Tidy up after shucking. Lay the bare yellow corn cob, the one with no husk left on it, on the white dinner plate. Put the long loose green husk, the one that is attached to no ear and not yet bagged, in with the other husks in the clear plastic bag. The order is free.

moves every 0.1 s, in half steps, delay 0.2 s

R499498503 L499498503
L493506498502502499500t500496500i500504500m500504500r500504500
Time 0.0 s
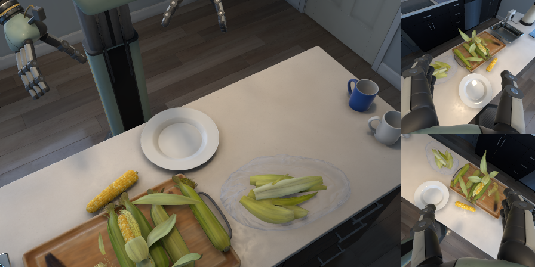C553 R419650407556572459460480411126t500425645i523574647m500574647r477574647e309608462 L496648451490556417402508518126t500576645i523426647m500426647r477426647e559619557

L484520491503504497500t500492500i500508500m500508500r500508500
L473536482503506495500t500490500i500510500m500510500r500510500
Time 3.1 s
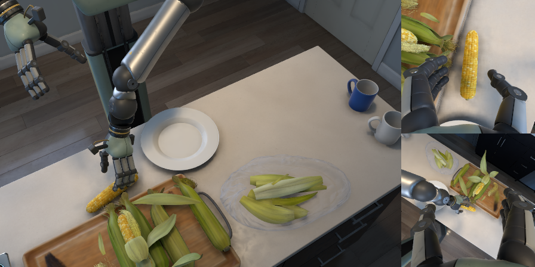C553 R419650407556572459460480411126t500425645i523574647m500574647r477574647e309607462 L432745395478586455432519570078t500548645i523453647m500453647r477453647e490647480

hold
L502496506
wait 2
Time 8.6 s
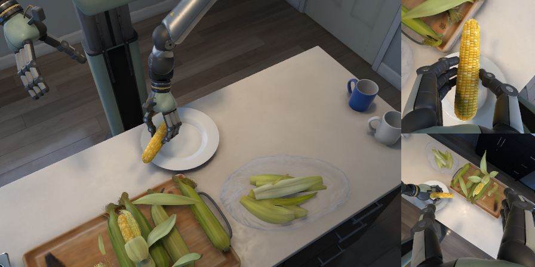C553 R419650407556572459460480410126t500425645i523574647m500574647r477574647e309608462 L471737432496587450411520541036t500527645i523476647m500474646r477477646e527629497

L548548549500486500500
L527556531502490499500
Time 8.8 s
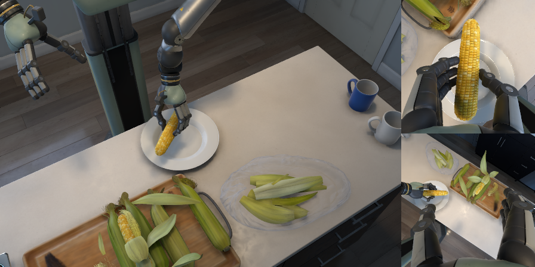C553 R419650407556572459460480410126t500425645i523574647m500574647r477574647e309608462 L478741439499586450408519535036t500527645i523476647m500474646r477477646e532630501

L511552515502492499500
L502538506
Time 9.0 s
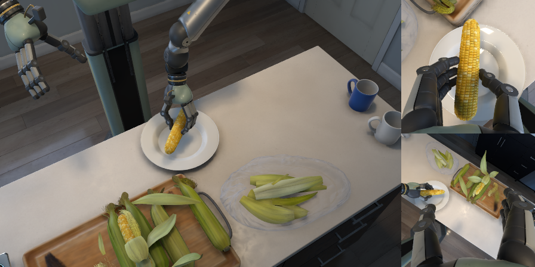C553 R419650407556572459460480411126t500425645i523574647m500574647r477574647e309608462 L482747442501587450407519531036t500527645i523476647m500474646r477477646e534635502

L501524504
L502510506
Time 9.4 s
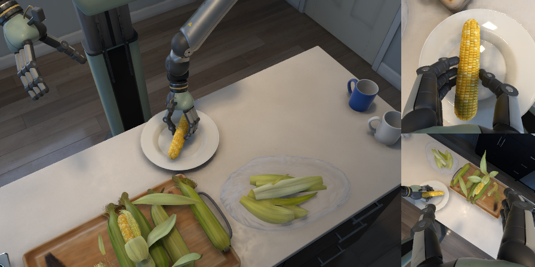C553 R419650407556572459460480411126t500425645i523574647m500574647r477574647e309608462 L482753443502587451407519530036t500527645i523476647m500474646r477477646e533640501

hold
hold
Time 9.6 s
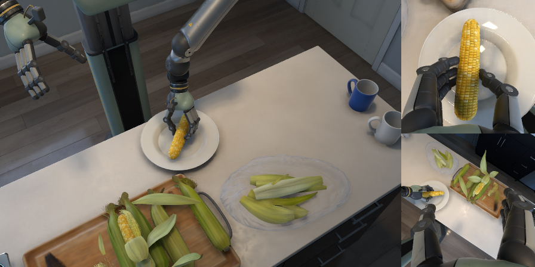C553 R419650407556572459460480411126t500425645i523574647m500574647r477574647e309608462 L482753443502587451406519530036t500527645i523476647m500474646r477477646e533640501

hold
hold
L501498502
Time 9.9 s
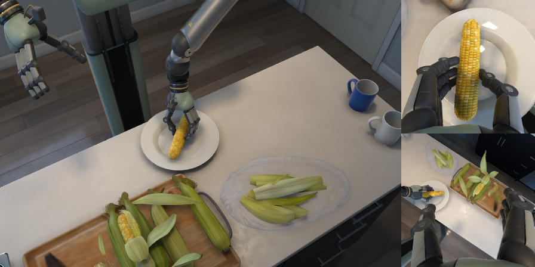C553 R419650407556572459460480411126t500425645i523574647m500574647r477574647e309608462 L482753443502587451406519530036t500527645i523476647m500474646r477477646e533640501

hold
L499498503
hold
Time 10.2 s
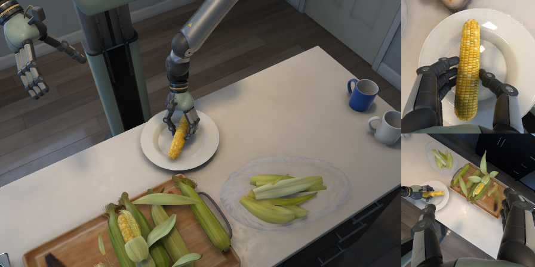C553 R419650407556572459460480411126t500425645i523574647m500574647r477574647e309608462 L482754443502587451406519530036t500527645i523476647m500474646r477477646e533640501

hold
L501500502
L501504504
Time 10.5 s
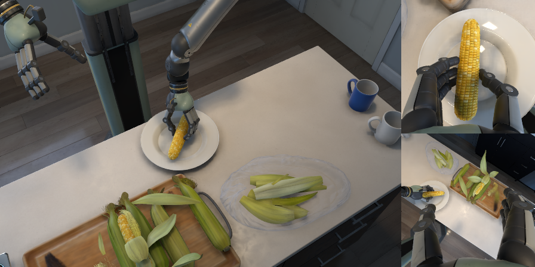C553 R419650407556572459460480411126t500425645i523574647m500574647r477574647e309608462 L482754442502587451406519530036t500527645i523476647m500474646r477477646e533640501

L501508504
L501508502497500499500
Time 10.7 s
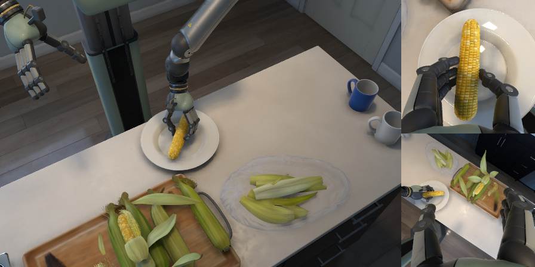C553 R419650407556572459460480411126t500425645i523574647m500574647r477574647e309608462 L482754442502587451406519530036t500527645i523476647m500474646r477477646e533640501

L501508502
L501508504
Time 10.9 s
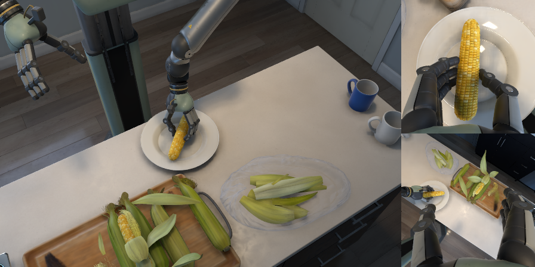C553 R419650407556572459460480411126t500425645i523574647m500574647r477574647e309608462 L482755442502587450406519530036t500527645i523476647m500474646r477477646e533641501

L501508504
L501510504
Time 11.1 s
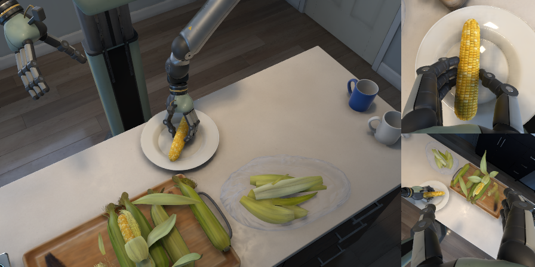C553 R419650407556572459460480411126t500425645i523574647m500574647r477574647e309608462 L482756442503586450407520530036t500527645i523476647m500474646r477477646e533642500

L501494502
hold
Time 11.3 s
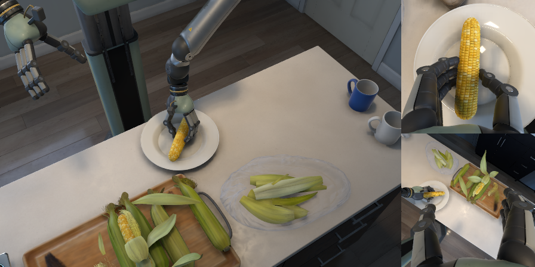C553 R419650407556572459460480411126t500425645i523574647m500574647r477574647e309607462 L482757442503586449407520529035t500527645i523476646m500474646r477477647e533643501

L500496500
hold
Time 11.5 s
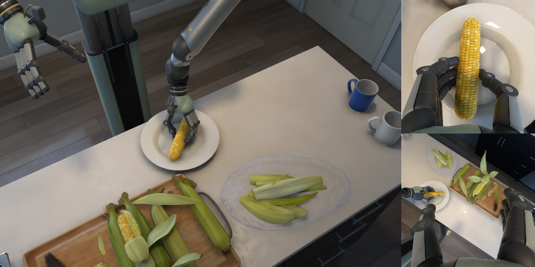C553 R419650407556572459460480411126t500425645i523574647m500574647r477574647e309608462 L482756442503586449407520529036t500527644i523476647m500474646r477477647e533642501

hold
hold
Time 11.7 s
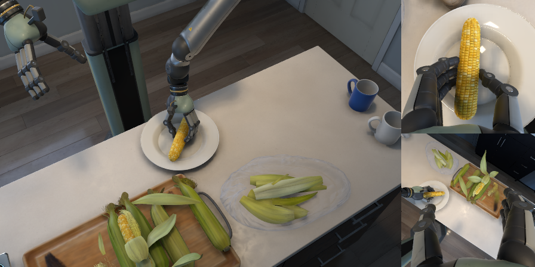C553 R419650407556572459460480410126t500425645i523574647m500574647r477574647e309608462 L482757442503586450407520529036t500527644i523476647m500474646r477477647e533642501

Lt500486496i500509498m500508498r500508498
Lt500498500i500502500m500501500r500501500
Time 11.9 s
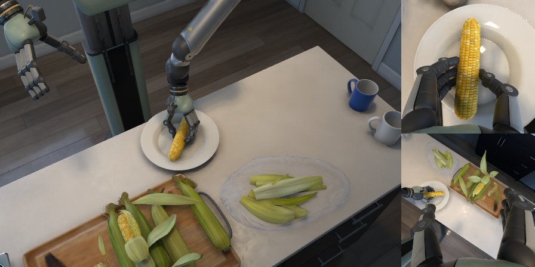C553 R419650407556572459460480411126t500425645i523574647m500574647r477574647e309608462 L482757442503586450407520529036t500527644i523476647m500474646r477477647e533642501

Lt500501500i500499500m500499500r500499500
hold
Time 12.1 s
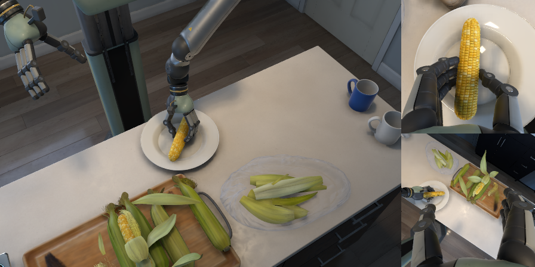C553 R419650407556572459460480411126t500425645i523574647m500574647r477574647e309608462 L482757442503586450407520529036t500527645i523475647m500474646r477477647e533642501

Lt500500499i500499500m500499500r500499500
Li500499500m500499500r500499500
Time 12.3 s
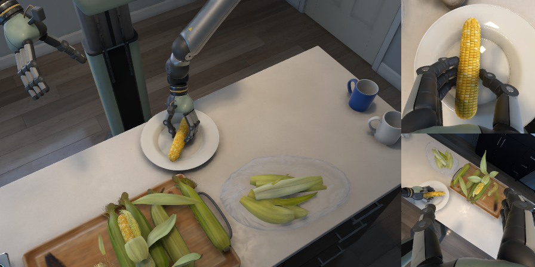C553 R419650407556572459460480411126t500425645i523574647m500574647r477574647e309608462 L482757442503586450407520529039t500529645i523475647m500473646r477476647e533642501

Lt500503500i500496500m500496500r500496500
Lt500508500i500491500m500492500r500489499
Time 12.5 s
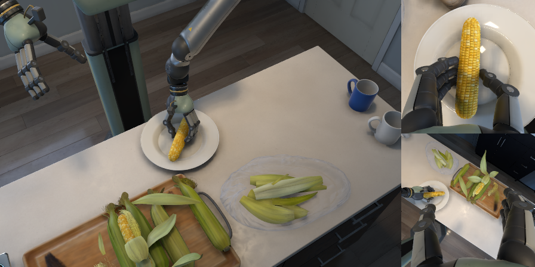C553 R419650407556572459460480411126t500425645i523574647m500574647r477574647e309608462 L482757442503586450407520529040t500530645i523474647m500472646r477475647e533642500

Lt500513500i500489500m500489500r500486499
L501500504t500513500i500488500m500488500r500486500
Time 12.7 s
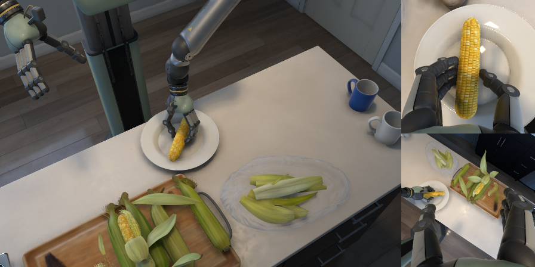C553 R419650407556572459460480411126t500425645i523574647m500574647r477574647e309608462 L482757442503586450407520529043t500531645i523472647m500470646r477473647e533642500

Lt500510500i500490500m500490500r500490500
Lm500495500
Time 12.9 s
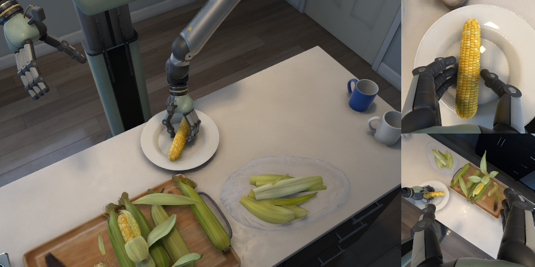C553 R419650407556572459460480411126t500425645i523574647m500574647r477574647e309608462 L482756442503586450407520530056t500537645i523465647m500464647r477465646e533642500

hold
Lt500501500
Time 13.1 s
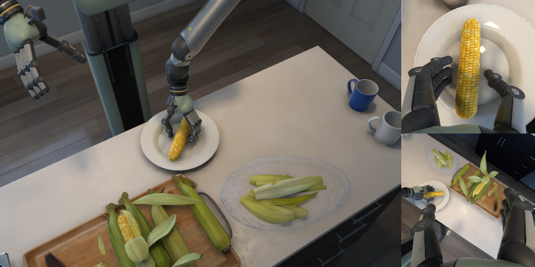C553 R419650407556572459460480411126t500425645i523574647m500574647r477574647e309608462 L482757442503586450407520530067t500543645i523460647m500458647r477459647e533642500

L500494506
L500482513
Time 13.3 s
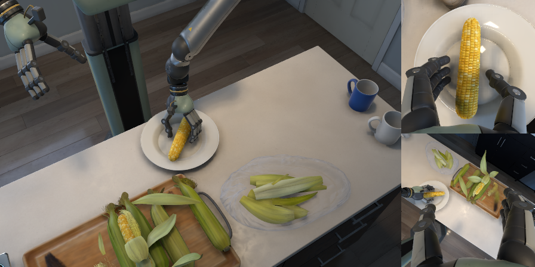C553 R419650407556572459460480411126t500425645i523574647m500574647r477574647e309608462 L482757442503586450407520529069t500544645i523458647m500457647r477457647e533642501

L500468519
L501454527
